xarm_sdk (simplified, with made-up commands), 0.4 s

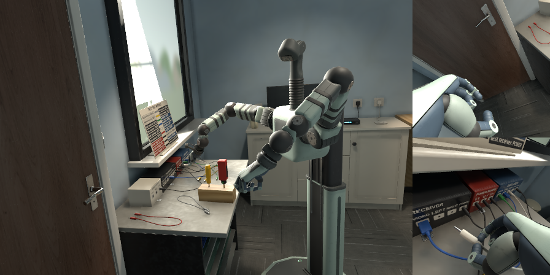R 486 -526 103, 45 9 -89, -9 -99 -14, 0, tips 15 29 91, 16 45 92, 6 37 55, -8 35 49. L 478 381 306, -3 -17 -99, -99 16 0, 13, tips 14 -21 91, 14 -58 92, 6 -37 62, -8 -34 56. Base. Camera 837 1227 739, -26 -93 -25, -96 28 -8
right.set_servo_cartesian([485.5, -525.9, 103.1, -170.9, -26.0, -9.2])
right.set_gripper_position(0)
right.move_thumb(14.9, 28.7, 90.6)
right.move_index(15.9, 44.9, 91.9)
right.move_middle(5.8, 37.4, 55.0)
right.move_ring(-8.3, 35.4, 48.9)
left.set_servo_cartesian([477.6, 381.2, 306.2, 180.0, -9.7, -99.4])
left.set_gripper_position(142)
left.move_thumb(14.2, -21.3, 90.6)
left.move_index(14.1, -57.6, 91.6)
left.move_middle(5.5, -37.0, 62.4)
left.move_ring(-8.1, -33.9, 55.8)
base.move(0.0, 0.0, 0.0)

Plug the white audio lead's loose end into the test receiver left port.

right.set_servo_cartesian([526.1, -549.5, 51.7, -164.0, -23.0, -37.4])
right.move_thumb(15.0, 36.9, 87.5)
right.move_index(16.9, 38.9, 87.9)
right.move_middle(5.7, 37.3, 53.8)
right.move_ring(-8.3, 36.2, 47.7)
left.set_servo_cartesian([477.6, 381.1, 306.1, 179.9, -9.8, -99.4])
left.set_gripper_position(148)
left.move_thumb(14.2, -21.2, 90.6)
left.move_index(14.0, -57.5, 91.6)
left.move_middle(5.5, -36.4, 61.7)
left.move_ring(-8.9, -33.9, 56.3)
